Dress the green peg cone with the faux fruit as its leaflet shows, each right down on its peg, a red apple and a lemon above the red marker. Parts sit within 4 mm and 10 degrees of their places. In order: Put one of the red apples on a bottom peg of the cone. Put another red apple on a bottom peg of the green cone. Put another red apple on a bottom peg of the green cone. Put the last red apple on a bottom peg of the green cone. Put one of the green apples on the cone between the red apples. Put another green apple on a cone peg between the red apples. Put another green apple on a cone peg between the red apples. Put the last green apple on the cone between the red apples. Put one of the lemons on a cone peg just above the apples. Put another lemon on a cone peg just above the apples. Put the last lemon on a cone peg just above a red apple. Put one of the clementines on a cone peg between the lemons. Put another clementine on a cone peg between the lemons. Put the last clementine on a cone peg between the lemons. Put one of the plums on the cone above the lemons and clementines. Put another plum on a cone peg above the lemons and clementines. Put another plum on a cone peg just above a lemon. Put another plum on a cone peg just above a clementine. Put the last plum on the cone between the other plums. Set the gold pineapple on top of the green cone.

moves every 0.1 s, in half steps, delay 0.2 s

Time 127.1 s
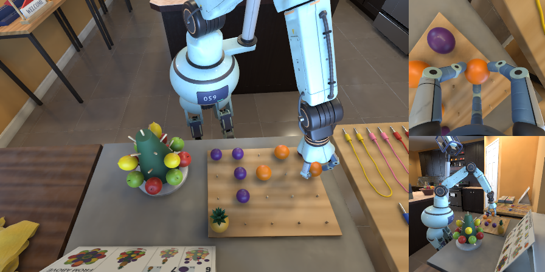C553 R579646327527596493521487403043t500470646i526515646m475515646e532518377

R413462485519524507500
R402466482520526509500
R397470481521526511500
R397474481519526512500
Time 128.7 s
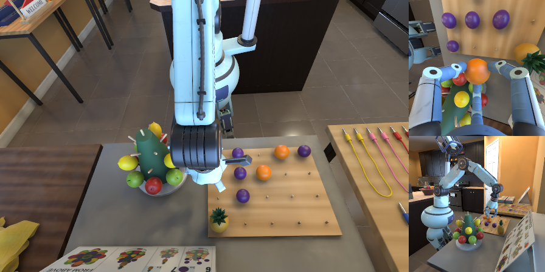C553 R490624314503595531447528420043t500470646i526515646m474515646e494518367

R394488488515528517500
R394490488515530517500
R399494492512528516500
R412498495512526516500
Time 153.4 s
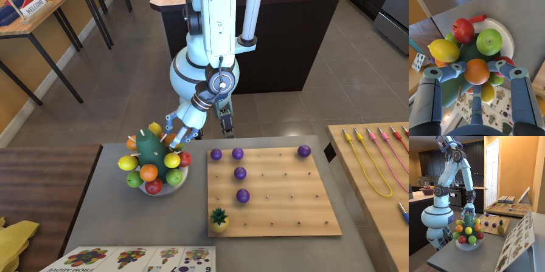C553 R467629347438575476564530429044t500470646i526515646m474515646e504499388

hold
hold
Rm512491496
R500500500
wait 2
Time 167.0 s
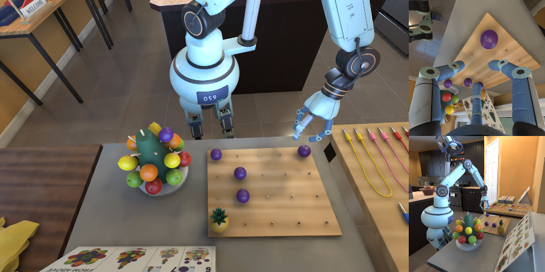C553 R578636351474594479512482402053t500466646i530517646m470517646e546511395

R521520496
hold
hold
hold
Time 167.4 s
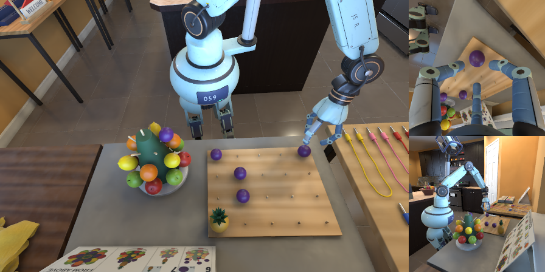C553 R584640350480596480510482402053t500466646i530517646m470517646e549515394

R496520498
R494540494
R492550491
R491550489
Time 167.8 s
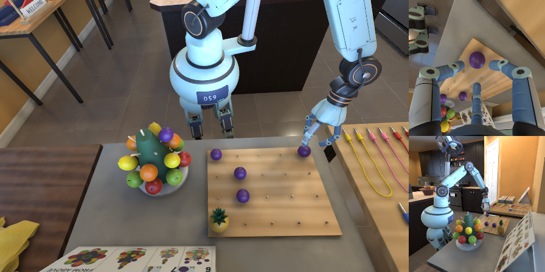C553 R583643350480596480510482402053t500466646i530517646m470517646e549515393

R490542492
R492528495
R496514498
R500504500
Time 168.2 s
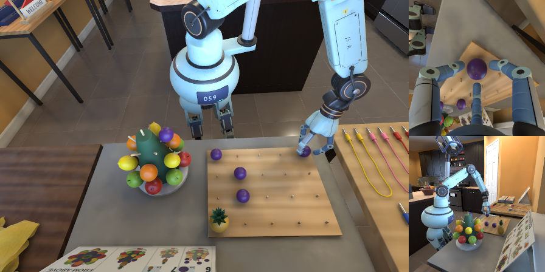C553 R582653348480596480510482402053t500466646i530517646m470517646e552523389

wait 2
Rt500505500i496498500m504497500
Rt500509500m508495500
Rt500504500i496498500m505497500
Rt500504500i496498500m504498500
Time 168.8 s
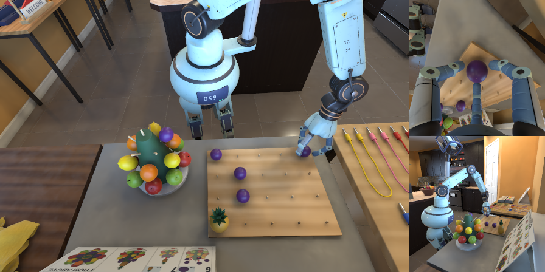C553 R582654348480596480510482402048t500468646i528516646m472516646e552523389

Rt500503500i496498500m503499500
Rt500500501i499500500m501500500
Rt500509497i487493495m513493495
Rt500518491i476486487m524486487
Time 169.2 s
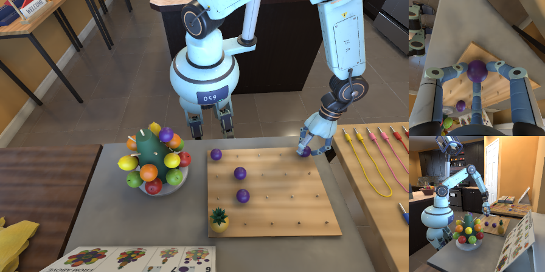C553 R582654348480596480510482402039t500473646i525514647m476514646e552523389

R500498500t500521490i474485485m525485485
R499480498t500517492i477487488m522487488
R496458498502500499500t500515493i478488489m520488489
R485452491504502502500i479489489
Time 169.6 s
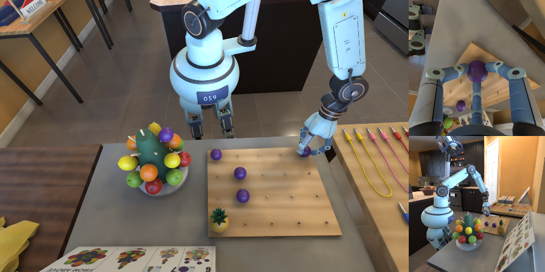C553 R582653348480596480510482402035t500475645i523513646m479512645e552522389

R467454480508502505500t500515494m520488490
R444456466513504506500
R426460456519506507500
R415464453523506507500
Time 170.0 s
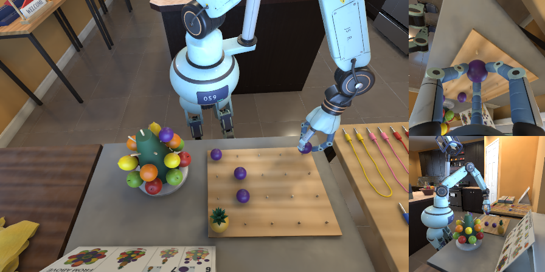C553 R576643345478596485509486401035t500475645i523513646m478512646e545515389

R411466451522504505500
R408468453521504504500
R408470453522504501500i480489490m519489490
R406472454521502499500
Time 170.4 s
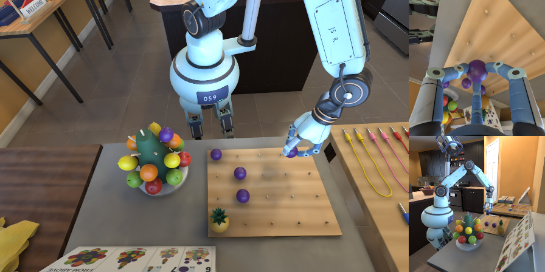C553 R557635335474597502505503400035t500475646i523513646m478512646e533513382

R403472456520502497500
R403474461518502496500
R402474462517502494500
R400476463516500492500
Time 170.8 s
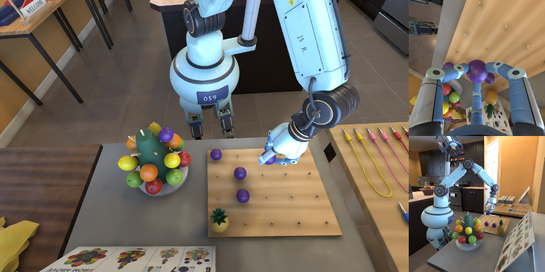C553 R536628326477596517504519402035t500475646i523513646m478512646e521514376

R400476467516500492500
R396476472515500491500
R397476474513500487500
R398476478511500487500
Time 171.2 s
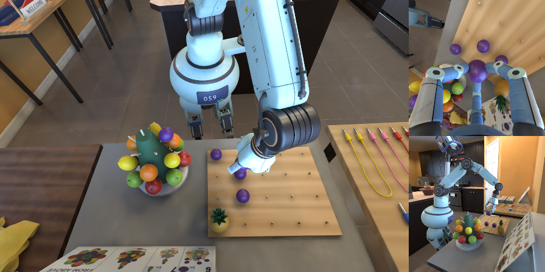C553 R514623319483594530505531405035t500475646i523513646m478512646e509516371

R395476482511500487500
R397476485511498487500
R396478487509498485500
R393476490507498484500
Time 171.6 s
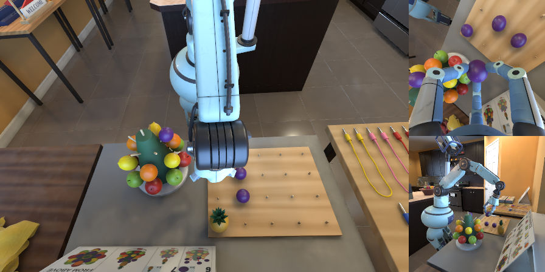C553 R491617315494592538509538408035t500475646i523513646m478512646e496519367

R392478496506498482500
R392478500503496482500
R394480504502496480500
R395480508500496477500
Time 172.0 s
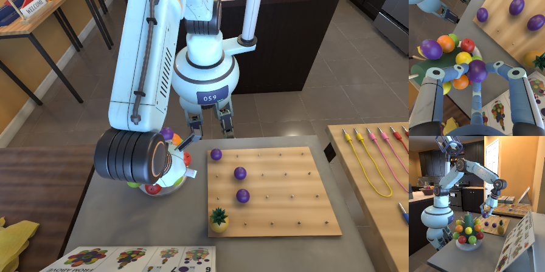C553 R468612313506590542516541410035t500475646i523513646m478512646e481524365

R395484513497496476500
R409488516496496479500
R427494519496496482500
R456502520496498486500
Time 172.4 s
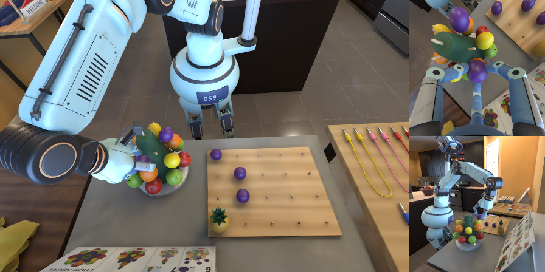C553 R445607315521589542526536410035t500475646i523513646m478512646e466530366

R479510520498500492500
R493508511
hold
R500500500
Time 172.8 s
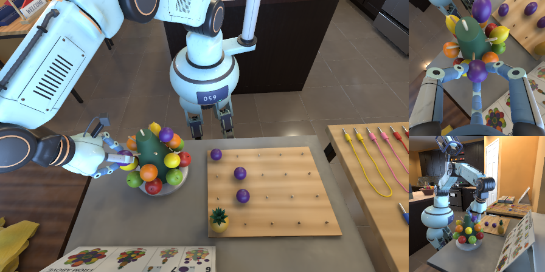C553 R437608319528587540530531410035t500475646i523513646m478512646e461530367

hold
hold
R498502504
R497504507
R500506507
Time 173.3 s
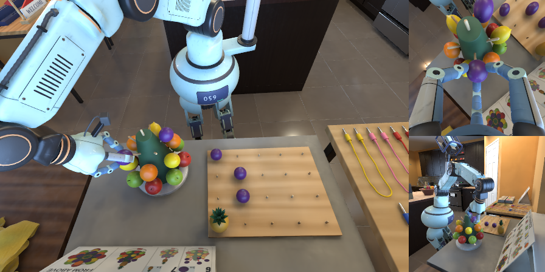C553 R437609320528587540530531410035t500475646i523513646m478512646e461530367

R502508508
R504508507
R504508507
R505510509
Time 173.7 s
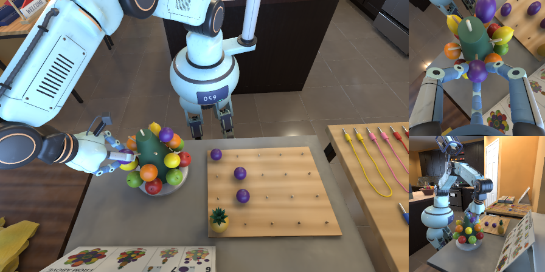C553 R437610321528587540530531410035t500475646i523513646m478512646e461529368

R504508507
R504508507
R504508507
R504508507
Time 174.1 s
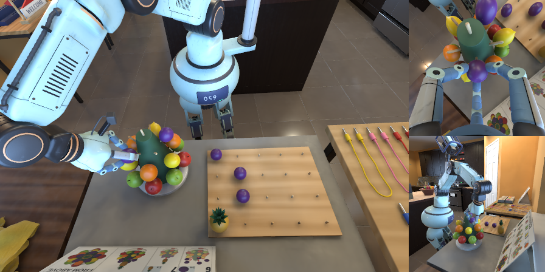C553 R438612323528587540530531410035t500475646i523513646m478512646e462528369

R504508507
R504508507t500515494i481490491m519490490
R503506505
hold
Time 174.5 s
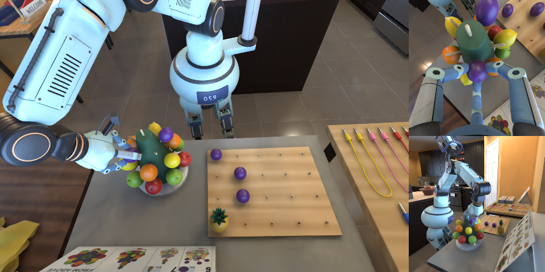C553 R439613324528587540530531410035t500475646i523513646m478512645e462526369

hold
R500500500
hold
hold
hold
R500500500
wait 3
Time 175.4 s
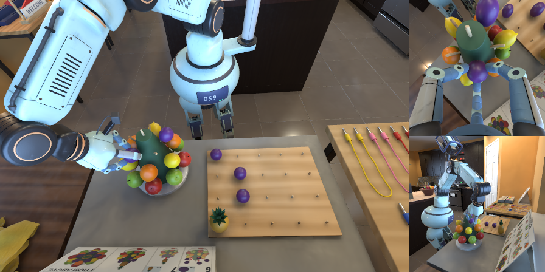C553 R439613324528587540530531410035t500475646i523513646m478513645e462526369

Rt500512495i483491493m517491492
Rt500505498i493496497m507496497
Rt500499500i501500500m499500500
Rt500497500i502501500m498501500
Rt500496500i504502500m496502500
Rt500493500i505503500m494503500
Rt500494501m495503501
hold
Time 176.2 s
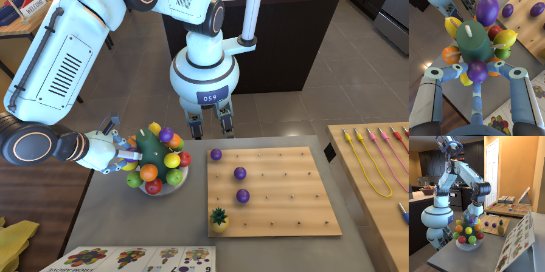C553 R439613324528587540530531410043t500471646i526515646m475514646e462526369

hold
R496486493
R492472486
R501466486498498501500
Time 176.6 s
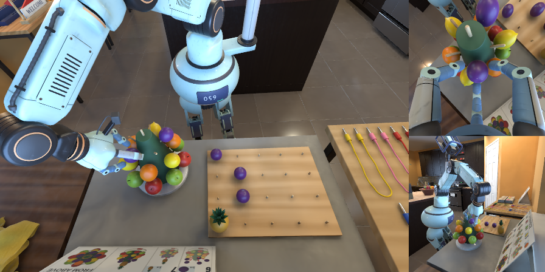C553 R439613324528587540530531410052t500466647i530517646m471517647e462527369

R514466489498496501500
R541466491498494504500
R567470494495492508500
R588480498495492508500
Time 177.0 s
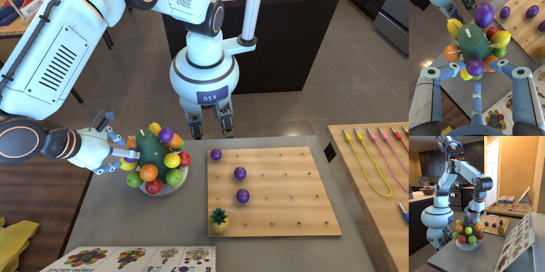C553 R441606321526588539532531410052t500466647i530517646m471517647e465523370

R602492498494490506500
R605508499494490506500
R603520500493492504500
R603530500493492504500
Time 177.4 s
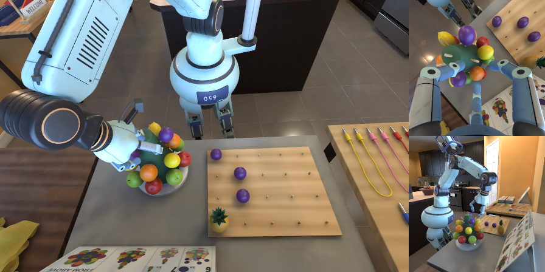C553 R461603321518591537536529411052t500466647i530517646m471517647e479513373

R599536501493492504500
R597544502495492503500
R595548503494492501500
R594552504494492501500
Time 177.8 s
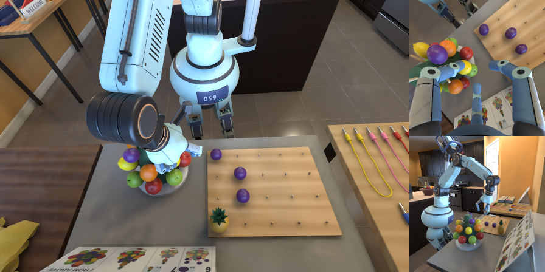C553 R480609320513593534540527412052t500466647i530517646m471517647e488511375

R591554503494492501500
R588558505494492501500
R585560504494492501500
R577566507494492501500
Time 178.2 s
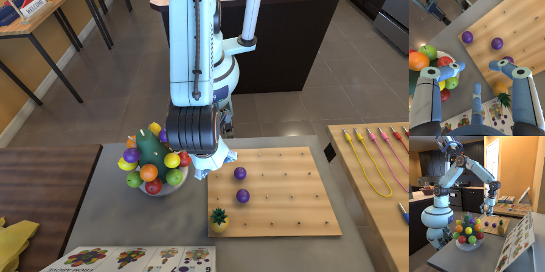C553 R503622321508595531546524414052t500466647i530517646m471517647e500513372

R564566508496492500500
R544558511497494502500
R522544510
R509526506
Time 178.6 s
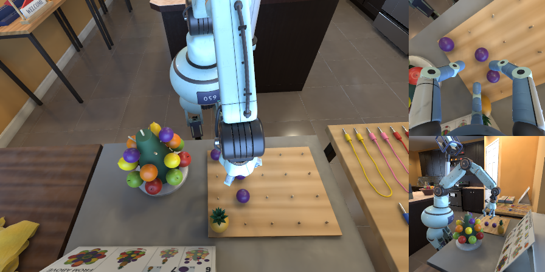C553 R519636322505596528551522417052t500466647i530517646m471517647e508518368

R501510502499500498500
hold
hold
R500518504
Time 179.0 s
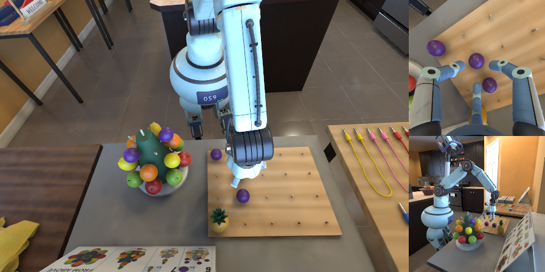C553 R521641324505596527551521417052t500466647i530517646m471517647e509520368

R499536510
R501546513
R501546513
R502540511
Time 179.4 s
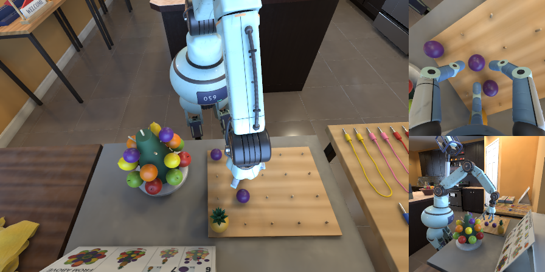C553 R521646325505596527551521417052t500466647i530517646m471517647e509523366

R502528508
R500514504
hold
hold
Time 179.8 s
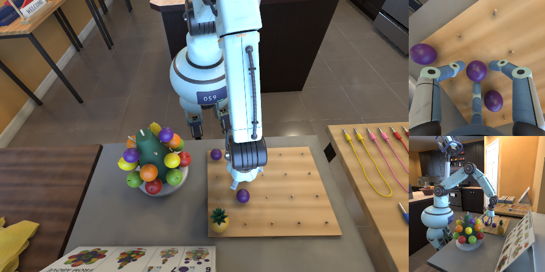C553 R521654327505596527552521417052t500466647i530517646m471517647e510526364

hold
Rt500505500i492496500m504497500
hold
Rt500505500i496498500m505497500
Rt500505500i497498500m505498500
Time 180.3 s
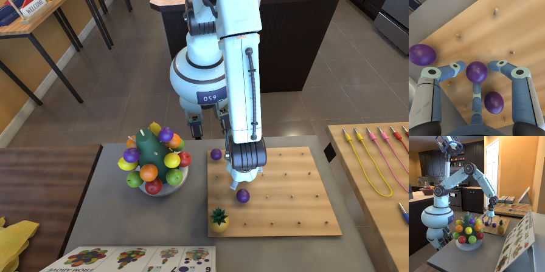C553 R521654327505596527552521417044t500470647i525514646m473515647e510526364

Rt500507498i492495497m509495497
Rt500516493i479488490m520488490
R500486500t500522489i472484483m527484483
R500464500t500519491i476486486m524486486
